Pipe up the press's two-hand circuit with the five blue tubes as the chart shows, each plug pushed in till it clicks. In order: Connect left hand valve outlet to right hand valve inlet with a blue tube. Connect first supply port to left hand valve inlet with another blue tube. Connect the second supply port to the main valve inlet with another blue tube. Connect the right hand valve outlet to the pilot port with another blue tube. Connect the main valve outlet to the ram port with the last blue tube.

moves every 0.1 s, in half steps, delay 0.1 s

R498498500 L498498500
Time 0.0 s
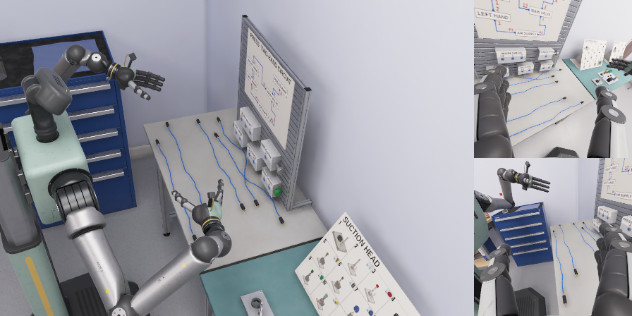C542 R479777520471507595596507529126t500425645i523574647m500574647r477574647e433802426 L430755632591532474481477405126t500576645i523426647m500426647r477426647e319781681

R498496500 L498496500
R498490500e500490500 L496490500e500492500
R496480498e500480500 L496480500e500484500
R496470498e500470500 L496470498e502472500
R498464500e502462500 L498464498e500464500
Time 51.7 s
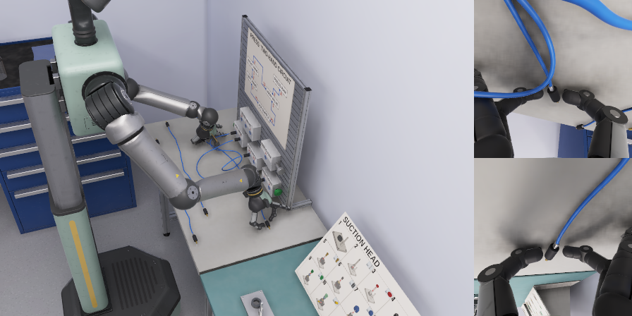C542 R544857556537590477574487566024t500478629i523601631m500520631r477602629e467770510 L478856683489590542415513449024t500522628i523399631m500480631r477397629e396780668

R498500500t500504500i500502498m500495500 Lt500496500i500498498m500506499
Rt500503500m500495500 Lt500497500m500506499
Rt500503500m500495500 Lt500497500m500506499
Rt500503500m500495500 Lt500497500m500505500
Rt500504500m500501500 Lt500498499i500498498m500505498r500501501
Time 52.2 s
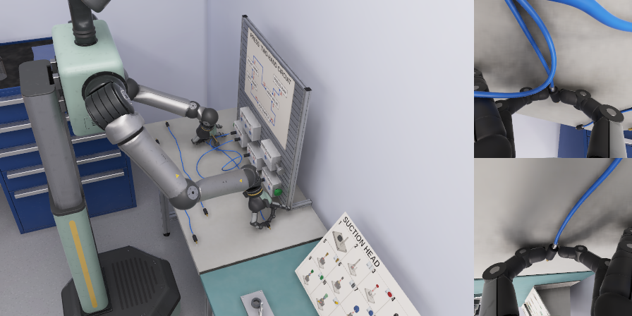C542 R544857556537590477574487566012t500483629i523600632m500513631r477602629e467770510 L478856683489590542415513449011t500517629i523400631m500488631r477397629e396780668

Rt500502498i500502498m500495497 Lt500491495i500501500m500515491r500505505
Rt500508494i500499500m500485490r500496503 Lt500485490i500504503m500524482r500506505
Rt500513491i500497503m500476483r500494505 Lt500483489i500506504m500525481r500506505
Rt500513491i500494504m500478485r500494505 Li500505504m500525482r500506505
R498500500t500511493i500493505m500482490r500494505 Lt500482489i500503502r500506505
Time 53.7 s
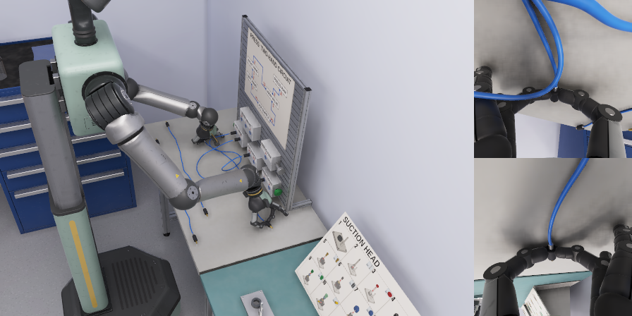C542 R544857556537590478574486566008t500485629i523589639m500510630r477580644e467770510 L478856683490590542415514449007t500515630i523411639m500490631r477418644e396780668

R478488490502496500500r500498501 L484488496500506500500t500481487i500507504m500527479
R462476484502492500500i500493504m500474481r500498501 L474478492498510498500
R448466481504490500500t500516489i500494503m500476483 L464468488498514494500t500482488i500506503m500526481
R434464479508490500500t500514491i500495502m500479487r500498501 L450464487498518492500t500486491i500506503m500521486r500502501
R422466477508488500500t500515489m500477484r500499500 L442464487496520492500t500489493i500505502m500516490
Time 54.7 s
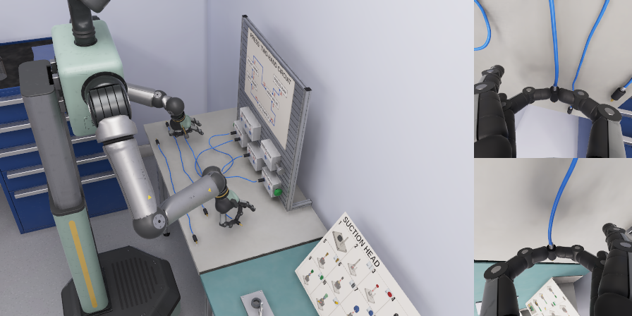C542 R507842546538592497559478578007t500485629i523578645m500510631r477577645e442768477 L452841676515592537406525477007t500515630i523423646m500490632r477420644e356776678

R410470479508486502500 L436470485496520490500t500483488m500526480r500503501
R422474493508486502500 L454470483496524490500t500486490i500502501m500521485r500504502
R442478515510484504500 L478468482496526490500t500489493i500503501m500516490r500504502
R474484544512482504500t500516488m500476482 L512466480496528488500t500490494i500501501m500515491r500502501
R501488568514480502500t500515490i500499500m500478485 L540464478494530488500i500499500r500499500
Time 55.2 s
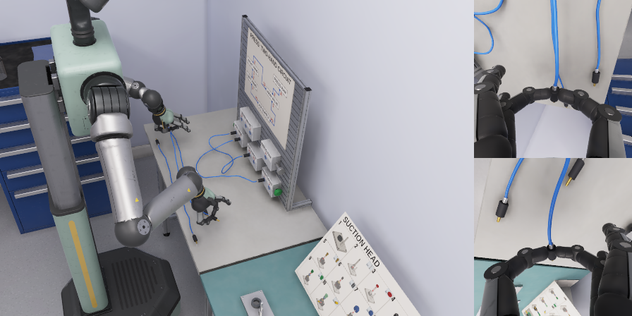C542 R490835548536593511547472584007t500485629i523578645m500510631r477577645e437760466 L443832671532590528406534498007t500515630i523425646m500490632r477425646e341765685

R517490584516478502500t500513491m500480487r500499500 L558464477494532488500r500498499e506530460
R523490590516478502500t500510494i500498501m500486492r500498501 L564464475494532486500t500488492i500499499m500518488e522530468
R525490594516478502500i500499500r500499500 L568462477494532484500t500489493m500516489e532532472
R525490594516478500500t500509494i500501500m500487492 L566464477494532486500t500487492i500499499m500519488e540532478
R525492592516478498500r500501500 L566464477494532486500t500486490m500521485
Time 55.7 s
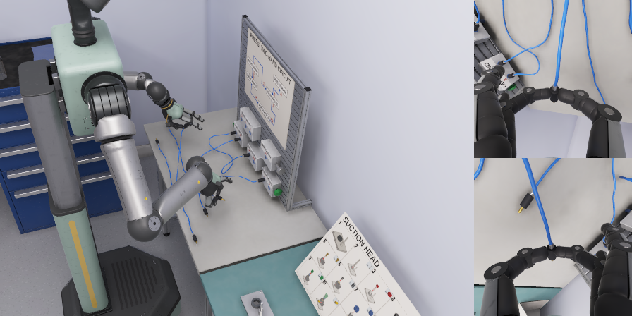C542 R496833573530590531530460587007t500485630i523576646m500510631r477575646e443769479 L461822664550586511415546524007t500515630i523423645m500490632r477423646e347774676

R527496594518478496500 L570466477494532486500t500484489m500523483
R531500594518478492500t500511493m500485491r500502500 L574472479494534484500t500483488m500526480
R533502592518480490500t500513491m500482488 L576476481492534484500t500481487m500528478
R533504592520480490500t500514490m500480486 L578476483492532486500
R535506592520478488500t500516489m500477484 L580474481494532486500
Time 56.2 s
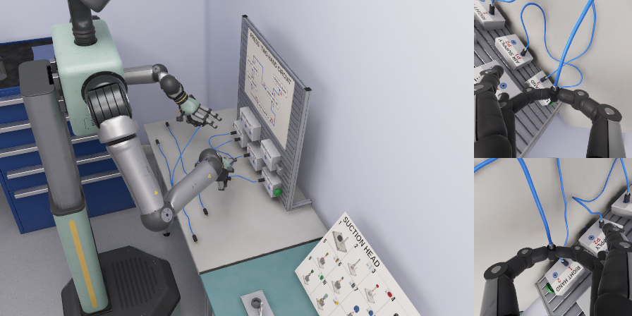C542 R505833600528581552509444583007t500485629i523578645m500510631r477578645e450774494 L483814658561578488433559546007t500515630i523423645m500491632r477423646e364776680

R535506588520480488500t500517488m500475482 L578476481494532486500t500481486
R535508586520480490500t500518487m500474480 L576478483494534484500t500483488m500526480
R533514574518478490500 L568488485494534484500t500481487m500528478
R531522560518478492500 L560498489494532486500
R528532544516480494500 L550508493494530486500
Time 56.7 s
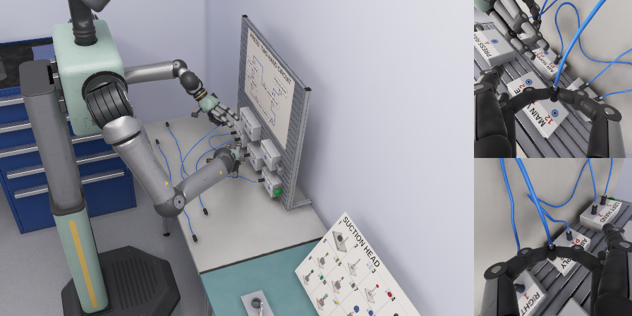C542 R515837622522568570487431571007t500485630i523578645m500510631r477578645e457776509 L503810654564568464459569559007t500515630i523423645m500491632r477423646e383775683

R526536530514482496500 L540516498494528486500t500482488m500526480
R524532520510484498500 L532516502496522490500t500484489m500524482
R522524514506488498500t500517489m500475481r500499500 L528514502498516492500t500487492i500503501m500519487r500502501
R518514508t500514491i500498501m500479486r500498500 L518508502498508496500t500490493i500502501m500515490
R508506504502500500500t500510494i500497501m500484491r500497501 L510504502i500501501r500501500
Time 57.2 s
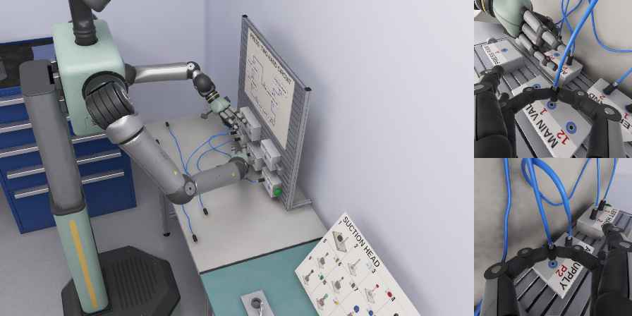C542 R522845628514562577477426563007t500485630i523577646m500510631r477577646e464774520 L512814654561561450477574563007t500515630i523424645m500491632r477424646e393772684

R502500500i500498500m500485491 Li500499500r500499499
R500498498500500500500i500500499r500501500
Ri500502499
hold
hold
hold
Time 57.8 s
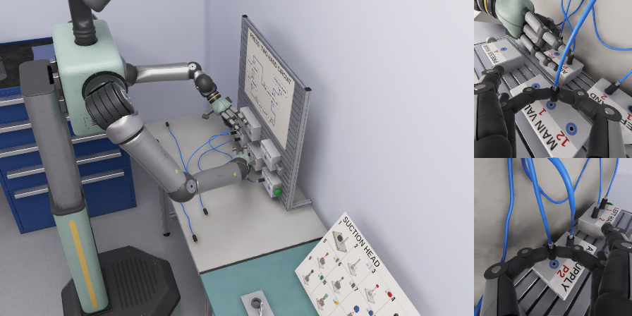C542 R523845629514562577477426563007t500485630i523577645m500510631r477577646e464773521 L513815654561561450477574563007t500515630i523424646m500491632r477423645e394772684

R498498498500498500500 L500496498502506498500
R500496498502494498500 L502494500502512498500
R504494498502494498500 L504494502500512498500
R510496500 L508496502
R512498502 L508498502
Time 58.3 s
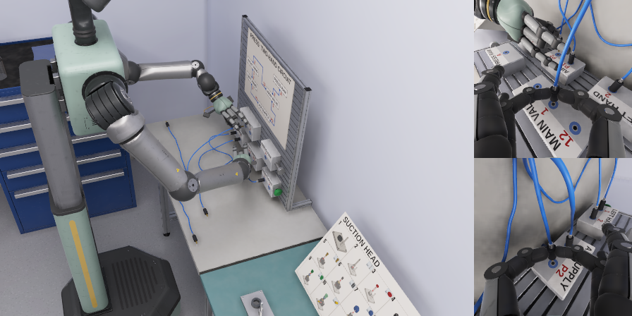C542 R524845629512561578474426562007t500485630i523577645m500510631r477577646e466772522 L514814654558561446482574565007t500515630i523424646m500491632r477423645e398770685

R510496504 L510496502
R510496504 L512496502
R510496504 L510498504
R510498504 L510498504
R512496504t500512493i500501500m500483489r500501499 L510496504t500488493i500499499m500518488r500499500
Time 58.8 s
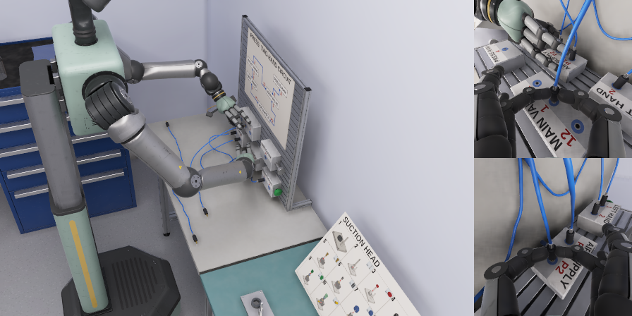C542 R527844630512561578474426562007t500485630i523577645m500510631r477577646e468771525 L517814655558561446482574565007t500515630i523424646m500491632r477423645e401769685

R514496504t500513492m500480487 L512496504t500487492m500520486
R514494504t500515491m500478485 L514496504t500485490m500522483
R516494504t500516489m500476482 L514494504t500483489i500499500m500525481
R518494506t500518488m500474480 L516494506t500482488m500527479
R520494508t500519487m500473478 L520494506t500481487m500528477
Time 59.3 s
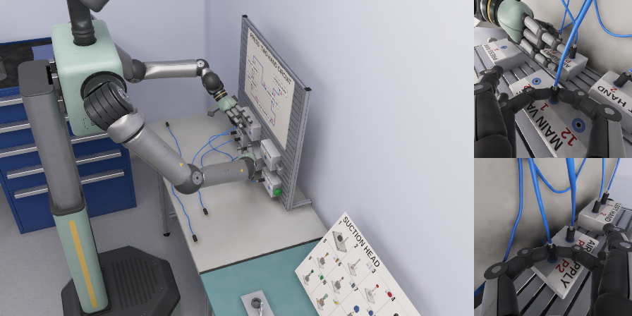C542 R528844630512561578475426562007t500485630i523578645m500510631r477578645e470770527 L519814656558561446482574565007t500515630i523422645m500491632r477422645e403768685

R522494508 L520494506
R518494506m500473479 L516494506
hold
hold
hold
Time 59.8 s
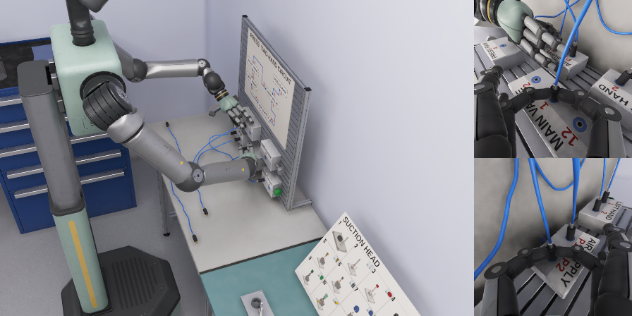C542 R529844631512561578475426562007t500485630i523578645m500510631r477578645e470769529 L520814656558561446482574565007t500515630i523422645m500491632r477422645e405767685

hold
hold
R508494502t500510494m500484491 L508494502t500490494m500516490
R502494500t500499500m500499500 L500494500t500499500m500501500
R500494500m500501500 Lt500501500m500499500
Rt500499500 L500494500
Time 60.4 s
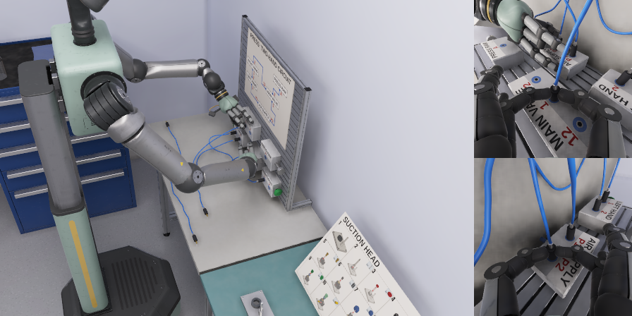C542 R529844631512561578475426562008t500484630i523578645m500510631r477578645e470770527 L520814656558561446482574565008t500516630i523422645m500490632r477422645e404768685

Rt500499500m500502500 Lt500502500m500499500
Rt500498500m500502500 Lt500502500m500499500
Rt500495500i500502499m500505500r500502499 Lt500506500i500498499m500495500r500498499
Rt500491500i500513493m500509500r500512494 Lt500509499i500488493m500491499r500487493
R496498498t500491499i500517490m500509499r500514492 L496498498i500486492m500490499r500486492
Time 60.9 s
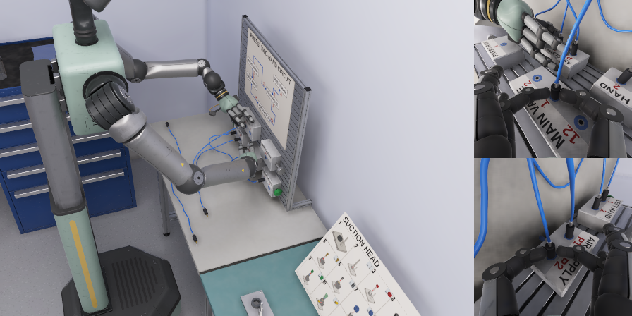C542 R529844631512561578474426562015t500481630i523579645m500514631r477579644e470770527 L520813656558561446482574565015t500520630i523421645m500487632r477421645e403768685

R496498496t500496499i500517489r500517490 Lt500503499i500486492m500493499r500486492
Rt500500499i500512491r500511493 L496498498t500499499i500486491r500487491
Rt500502500i500508493m500501500r500511492 Li500489492r500489492
Ri500505495r500513489 Li500493494r500493494
Ri500503497r500514488
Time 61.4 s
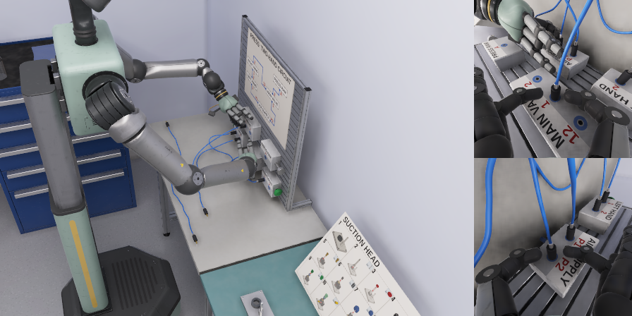C542 R529844630512561578474426562027t500476628i523600631m500521630r477593637e469770526 L519813656558561446482574565027t500523629i523400631m500479631r477400632e403768685

R496494500r500515487 L496500496504500500500i500496496r500498498
R492492498498500498500i500501500r500515486 L490500494508502504500i500496496
R484490494492500496500r500515486 L480496492512500506500i500496496
R472486490486502496500r500516485 L466486488516494508500
R464476480484508496500r500514486 L448474487518488510500
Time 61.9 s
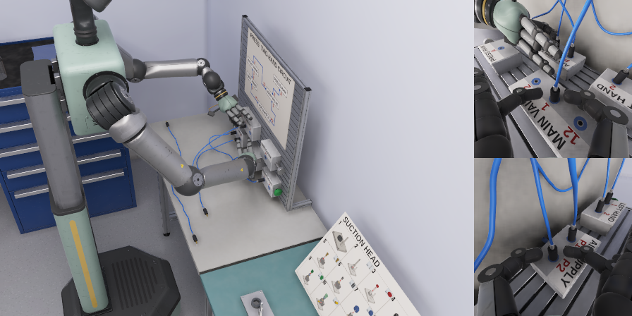C542 R527843630514565575473430566027t500477629i523603629m500521631r477603629e468771523 L517813655556566451480569570027t500523629i523402633m500479631r477398629e400769686

R452472469482514498500r500500499 L438458491516480512500
R452464461482522498500r500494506 L432460501512474512500i500496496
R452462457484528500500i500500499r500495505 L428474513510470510500
R453468453488530500500 L426498527508468508500
R455480448490530500500i500501499 L424522543508466506500
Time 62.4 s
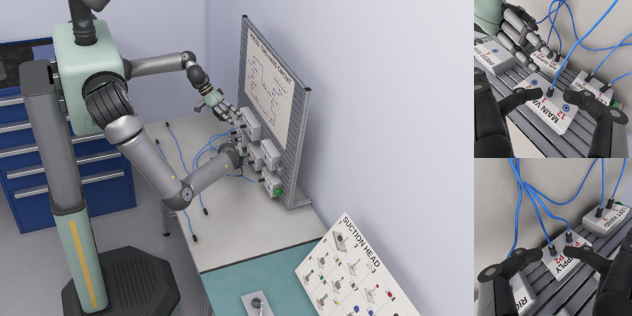C542 R515835620527576559487442580027t500477629i523601631m500521631r477604628e458775508 L499806657558577473457557570027t500523629i523402633m500479631r477398629e383770690

R459492444490530500500 L427536551508468506500i500496496
R463500442488532498500i500503498 L427542553508468506500e416502495
R463506442488532496500i500503497 L427544555508468506500
R465506444490532496500i500502498 L429542553510468504500
R463506444490532498500 L429542553510466504500i500496496
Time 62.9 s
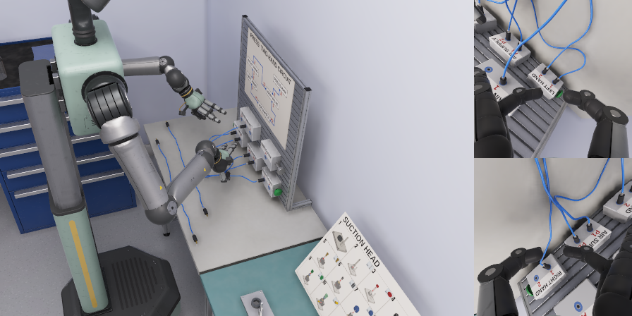C542 R504834605543581541511450586027t500477629i523602630m500521631r477603629e448776497 L479817672558581497434549556027t500523629i523402634m500479631r477398629e359769689

R463506444488532498500 L427546553510466506500
R465508444488530498500 L429542553510468506500
R467510448488530500500 L433540551508468508500
R469512452486530502500 L437540549508468510500
R476516456486530504500 L442536545508468512500i500496496
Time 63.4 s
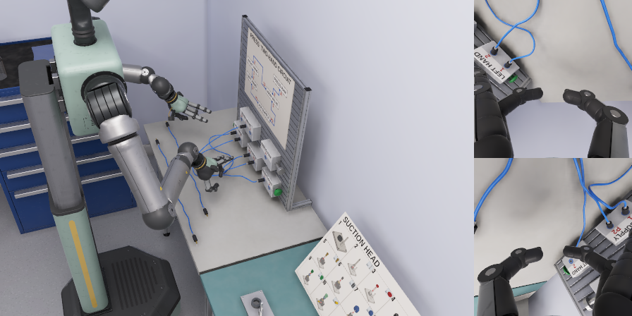C542 R495837590552584518537459584027t500477629i523602629m500521631r477603629e453772493 L459829688550584521416541536027t500523629i523403634m500479631r477398629e343765687

R478520460486530506500 L444534543506466516500
R478522462486530510500 L446532541504466516500
R478522462484528510500 L448530539504468516500
R476522462484528510500 L448530539506468518500i500496497
R480520464486528508500 L450530539506468518500
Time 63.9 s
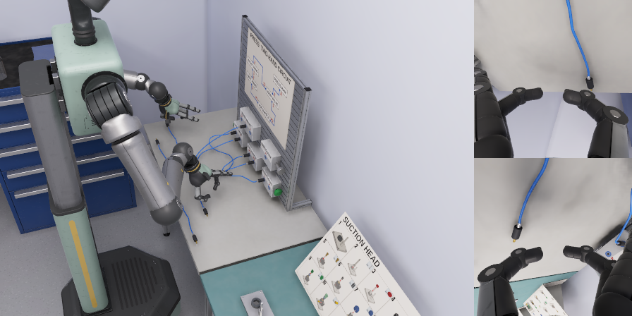C542 R489843578547588492562474574027t500477629i523603629m500521631r477603629e455774498 L444840700527589537404526508027t500523629i523403634m500479631r477398629e341767683

R480520466488526508500 L452528539504470516500
R484516472490520508500 L460524530504474514500i500496496
R488512480492514506500 L472516520502482510500
R494506488496508502500 L484508510502490506500i500496497
L492502504i500498498
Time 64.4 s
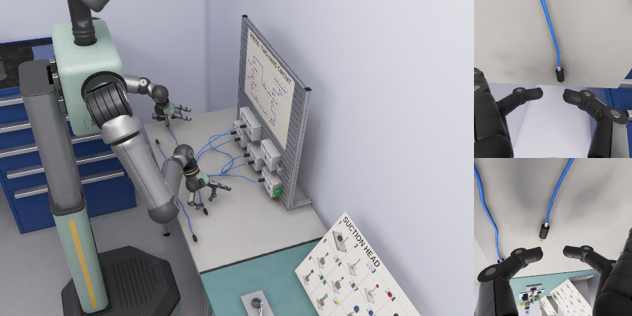C542 R484848571538589476576485563027t500477629i523603629m500521631r477603629e452776500 L434846709507590543402514486027t500523629i523401632m500479631r477398629e343770679

Li500496497
hold
Li500499499
hold
Li500499499
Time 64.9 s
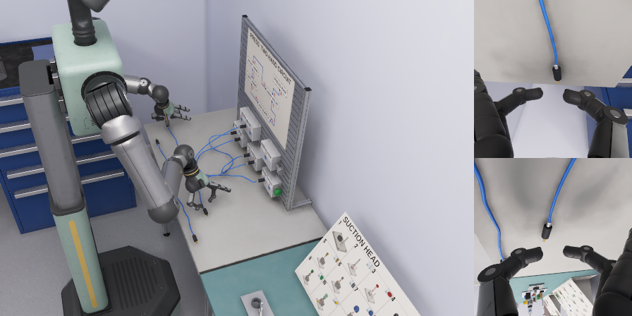C542 R484848570537589475577485562027t500477629i523603629m500521631r477603629e452776500 L433847709506590544402513486027t500523629i523399631m500479631r477398629e343770680

R502500498 L502498498
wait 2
L500498500
hold
R498500500 L498500498
R494516498498502502500 L498518498500508498500
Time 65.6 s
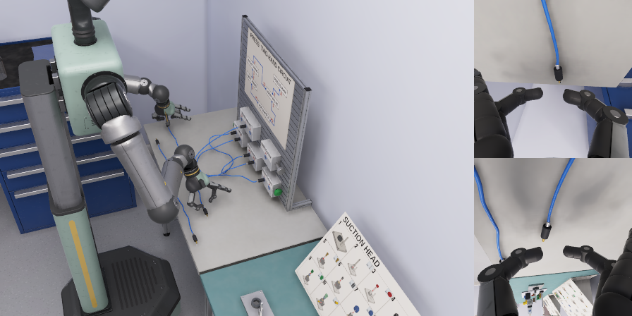C542 R485848570537589475577485562027t500477629i523603629m500521631r477603629e452776501 L434847709506590544402513486027t500523629i523399631m500479631r477398629e343770680

R492532498498504502500 L496534500500516498500
R492534498 L496536502500514500500
R496528500 L496530502500508500500
R498522498 L498524498
R498516498 L498516496
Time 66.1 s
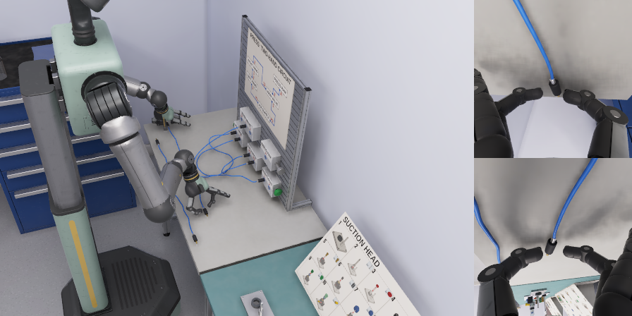C542 R484856570536589474578487561027t500477629i523603629m500521631r477603629e448779503 L433856710510590543401514495027t500523629i523399631m500479631r477398629e344767686

R498508498502500502500 L500508498
L498502498
L498500498
hold
Rt500501500m500498500 Lt500499501m500502500
Rt500505500m500495500 Lt500496501m500505500
hold
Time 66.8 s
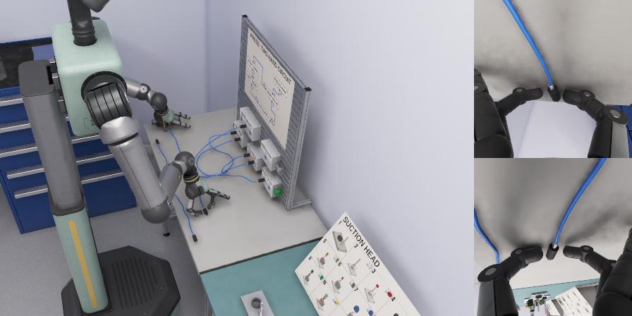C542 R483857570535590474578487561025t500478629i523603629m500520631r477603629e447779503 L433857710510590543401514495025t500522628i523399631m500480631r477398629e345767686

Rm500495500 Lt500496501m500505500
Rt500503500m500495500 Lt500497500m500505500
Rt500503500m500495500 Lt500497500m500505500
Rt500503500m500495500 Lt500497500m500505500
Rt500504500m500495500 Lt500497500m500505500
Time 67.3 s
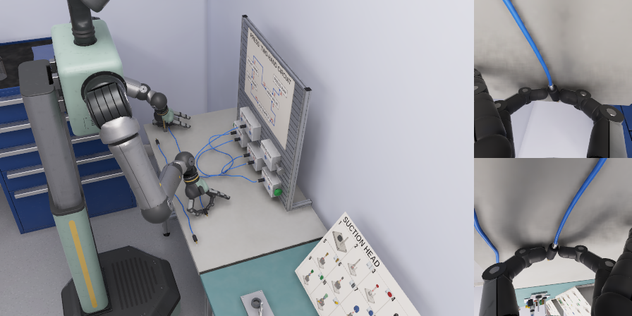C542 R483857570535590474578487561013t500483629i523603629m500513631r477603629e447779503 L433857710510590543401514495012t500517629i523399631m500487631r477398629e345767686

Rt500499500m500499500 Lt500499499m500504498
Rt500505496i500497502m500491494r500497503 Lt500493495i500501501m500514491r500505504
R498502498t500511492i500494505m500482487r500494505 Lt500487491i500504503m500522484r500506505
Rt500516489i500494505m500476482r500494505 Lt500489493i500507506m500517488r500506505
Ri500494505m500477484r500494505 L498500498t500490495i500507505m500514493r500506505
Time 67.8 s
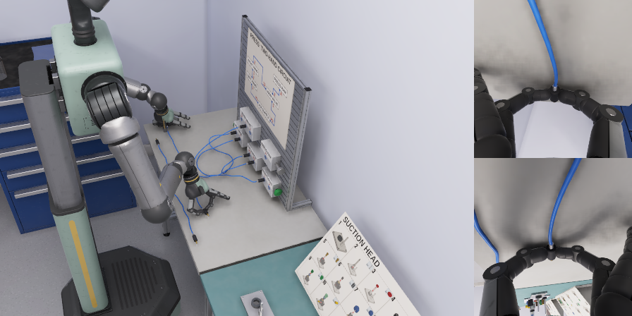C542 R483857570535590474578487561008t500484628i523599632m500510629r477599632e447779503 L433857710510590543401514495008t500516628i523402633m500490629r477402633e345767686

Rt500517489i500494505m500476483r500494505 Lt500492496i500506505m500511495r500506505
Ri500493505r500494505 Lt500491495i500507505m500512493r500507505
Ri500493504r500493505 Lt500490494i500507504m500515491r500507504
R500502498i500493504 Lt500488493i500505504m500518489r500506504
Ri500493504 Lt500486492i500506504m500520487r500506504
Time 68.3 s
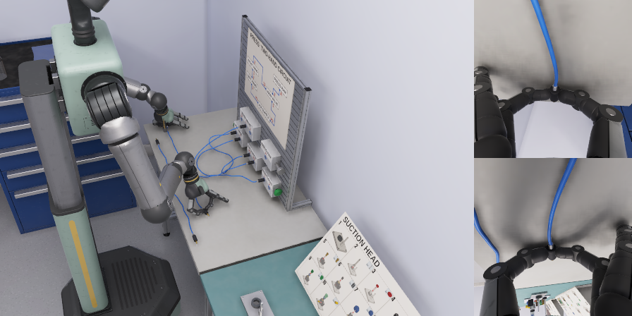C542 R483857570535590474578487561008t500485629i523591638m500510630r477590639e447779503 L433857710511590543401514495008t500516629i523408638m500490630r477412640e345767686

Lt500485490i500507504m500522485r500507504
Ri500493504r500498501 Lt500483489i500505503m500524483r500503502
Li500505503m500524482
R500500498 L498500500500502500500t500482488i500507504m500525482r500501500
R498494498500496500500i500493504r500497502 L498492500498504500500r500499499
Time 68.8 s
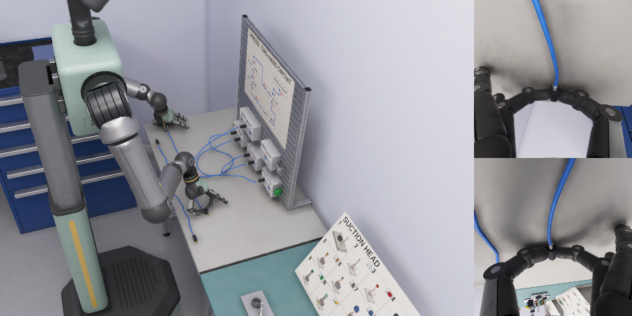C542 R483857570536590475578486561008t500485629i523590639m500510630r477587641e447779503 L433857710511590543401515495008t500515629i523409638m500490630r477416643e344766686

R498484496504492498500 L498482498498508498500
R504470496508486498500i500493504 L504468494496514494500t500484489i500507504m500524483r500502501
R512460498512480498500i500493503r500499500 L512454488494520490500t500487492i500507504m500520488r500504502
R522464502516476496500 L532448476490526488500t500491494i500507503m500515492r500505502
R534468508518472496500 L550446465490528486500i500504502m500513493
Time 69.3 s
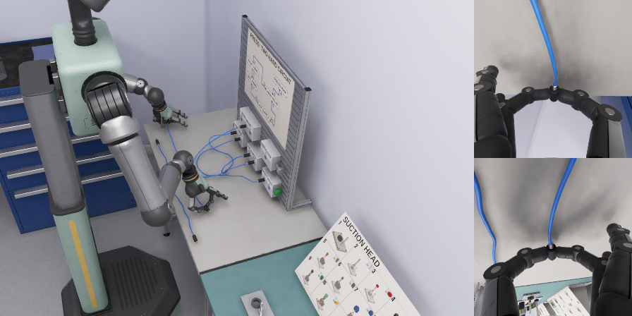C542 R485850571540591486569480569008t500485629i523580644m500510630r477584643e445776494 L436849708522590537402520507008t500515629i523419644m500490631r477419644e339764686

R544472510518470496500i500499501r500498501 L560448457490528486500t500489493m500516491r500502501
R550474509520470494500r500496502 L567448453488530484500t500490494i500502500m500514492r500502501
R552476509520470494500 L569450453488530484500t500489492i500501500m500517489e528508508
R550476509518470494500e428516513 L569450453490530486500t500487491m500519487r500501500
R552476509520468494500e450514521 L571450451488532486500t500485490m500522485
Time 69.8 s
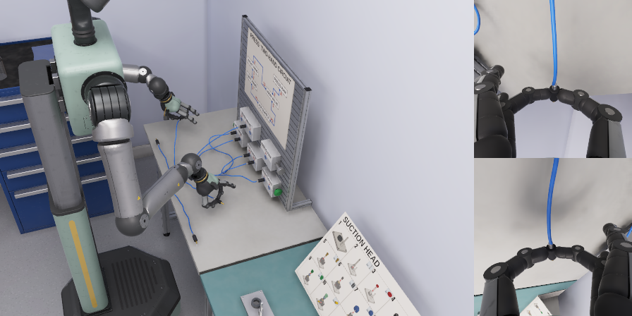C542 R498843575544589514546465581007t500485629i523578645m500510630r477581644e424781492 L454835696542589519412535531008t500515629i523423645m500490631r477423646e345766687

R554480507520468494500 L571452449488530484500t500484489m500524483
R552484507520470496500m500476483r500498500 L571454451488530484500t500482487m500526480
R552484509520470496500 L573454449488532484500t500484488m500524482
R550486511520468496500 L573456451488532484500t500483488m500525482
R552488511520468496500 L573458449488532484500t500486490i500501501m500521486r500501501
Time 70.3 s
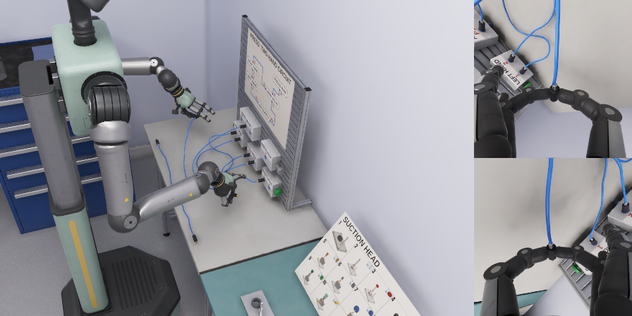C542 R513838579540582542519448583007t500485629i523578645m500510630r477578645e426782497 L474822682557582495431551551007t500515629i523423645m500490631r477423645e358769690

R552488511520468496500 L573458449488530484500i500501500r500501500
R550490513520468496500 L573460449488530486500t500489493i500502501m500516490r500502501
R548496515518468496500t500515489i500499500m500478484r500499501 L572466455488532484500t500490494i500501500m500514492r500501500
R546506517518470496500t500516488m500477483 L568474461488532484500t500491494m500513492r500499500
R540522524518472496500t500517488m500476482 L562492473488530484500t500489493i500499500m500515491
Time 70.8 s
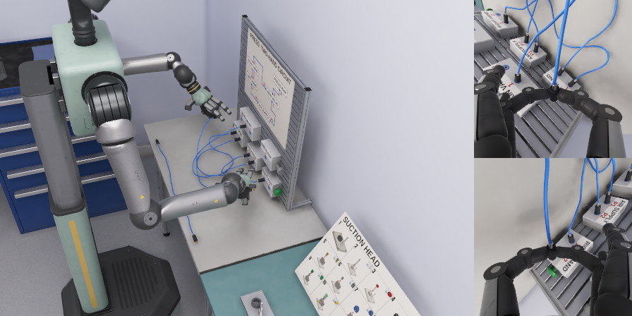C542 R527836583526571566493434575007t500485629i523577645m500510630r477578645e445779499 L495812668562571468456566561007t500515629i523424646m500490631r477424646e377770690

R534536526516474496500t500514490i500499500m500480486r500498501 L554508485490528486500t500490494m500514492
R530534524512480496500t500510493i500498501m500485491r500498501 L544516496492522488500t500489492m500517489
R526526520508486498500t500512492i500500501m500482489r500499500 L536516502494516492500t500490494m500514492
R516516512t500513491i500501500m500481488 L522512504t500491494m500513493
R508506504500498500500t500514490m500480486r500501499 L510504504500502498500
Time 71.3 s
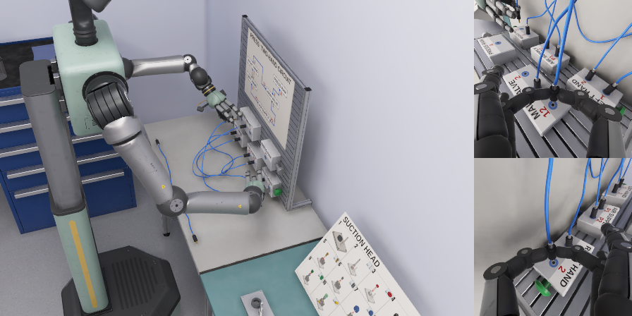C542 R536844589515562577478426563007t500485629i523577646m500510631r477576646e460774509 L509814665560562450477574563007t500515629i523423646m500490631r477423646e391769690

R502500500 L502500502
hold
hold
hold
hold
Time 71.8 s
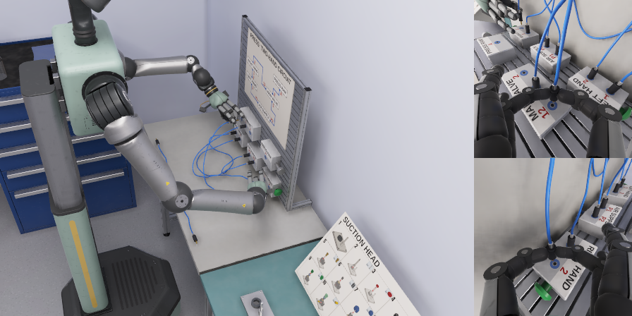C542 R537845590514562577477426563007t500485629i523577646m500510631r477577645e461774510 L510814665560562450477574563007t500515629i523423646m500490631r477423646e392769690

R500496500502496498500 L498498502500506498500
R502494500502492498500 L500496504500510496500
R506494502500494500500 L504496504500508498500
R510496504 L508498502
R510498504500498500500 L510498504
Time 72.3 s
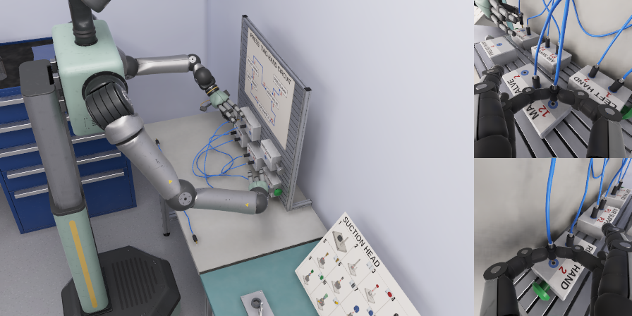C542 R538844590512561578475426562007t500485629i523577646m500510631r477577645e465771512 L511814666559561447482574564007t500515629i523423646m500490631r477423646e395767691

R510496504 L510498504
R510496504 L510496504
R510496504 L510496504
R510496504t500512492m500482489 L510498504
R512496504t500514491m500480487 L512496504t500490494i500499499m500514492r500499499
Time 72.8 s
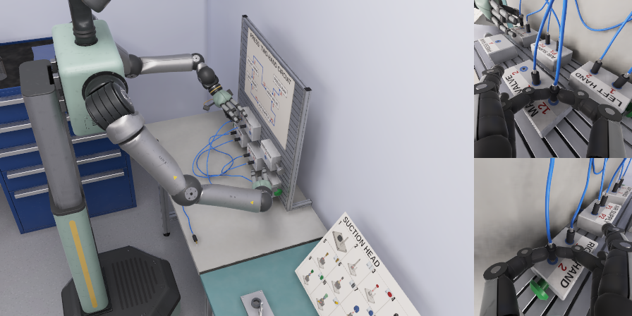C542 R541844591511561578474426562007t500485629i523577646m500510631r477577645e469769514 L513814667558561446482574564007t500515629i523423646m500490631r477423646e399766691

R514496506t500515489m500478484 L514496504t500489492m500517489
R514494506t500517488m500475482 L512496504t500487491m500519487
R516494506 L514496506t500485490m500522485
R518494508 L518496506t500484489m500524483
R520494508 L520494506t500483487m500526480
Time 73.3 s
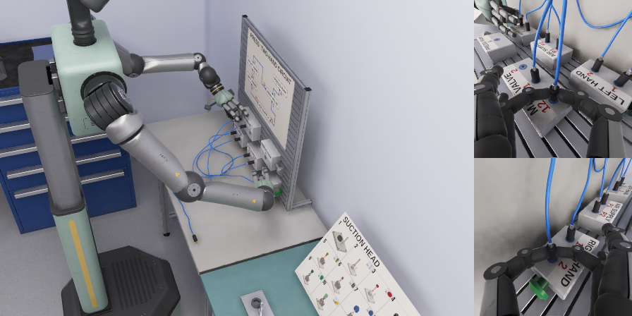C542 R543844592511561578474426562007t500485629i523577646m500510631r477577645e472767517 L515814668558561446481574564007t500515629i523422645m500490631r477422645e402765691

R518494508 L518494506
R516494508
Lt500483488
hold
hold
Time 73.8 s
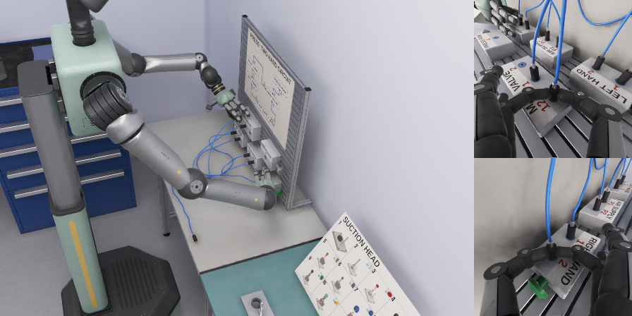C542 R544844592511562578475426562008t500485629i523577646m500510631r477577645e473766518 L516814668558561446481574564007t500515629i523422645m500490631r477422645e403764691

R506494504t500509495m500486492 L506494502t500491494m500515491
R500494502t500500501m500499500 L500494500t500500499m500501500
Rt500499500m500501500 L498494500t500501500m500499500
R500494502 Lt500501500
Rt500499499m500502500 Lt500501500m500499500
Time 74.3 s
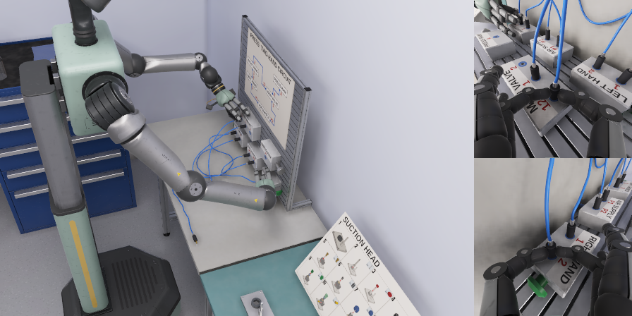C542 R544844592511561578474426562009t500484629i523577646m500511631r477577645e472767516 L517814668559561447481574564009t500516629i523422645m500489631r477422645e401765691

Rt500498500i500502499m500502500r500502499 Lt500502500m500498500
Rt500495500i500505498m500506500r500505498 Lt500506500i500498499m500495500r500498499
Rt500491500i500514493m500509500r500511495 Lt500508500i500488494m500491499r500488494
R494498498t500491500i500514492r500516491 L496498498i500483491m500492499r500483491
R494496500t500496500i500513492r500516490 L496498498t500503500i500484490r500486492
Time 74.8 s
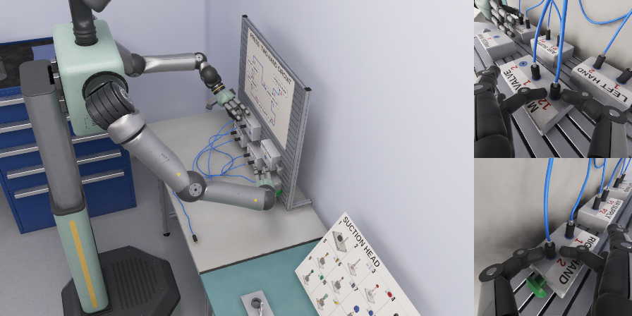C542 R544844592511561578474426562024t500477629i523588640m500519631r477585641e471768516 L516814668559561447482574564023t500522629i523412640m500482631r477412640e401765691

Rt500501500i500510492r500517488 L496498498i500488491r500488491
R498492500t500502500i500510492r500518486 Li500493494r500492493
R498492500i500504496r500518485 Li500491492r500491492
Rr500517485 Li500492493
Ri500504497r500518484 L494498498i500496496
